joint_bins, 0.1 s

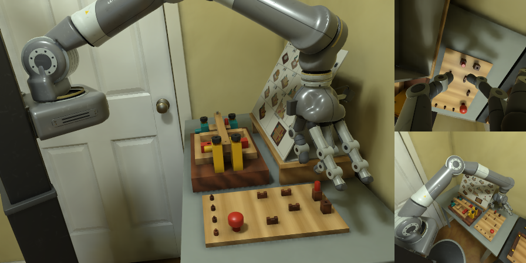R joints 30 61 -43 73 20 75 9, 448 -546 117, -2 2 -100, -30 -95 -1, 30, tips 0 -28 176, 30 125 157, 0 25 178, -30 125 157. Torso joints 860. Base. Camera -100 -926 461, 51 78 -36, 81 -58 -11

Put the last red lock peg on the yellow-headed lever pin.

130 131 130 125 129 127 128 49 128 128 128 128 128 128 128 128 128 128 128 128 128 128 128 128
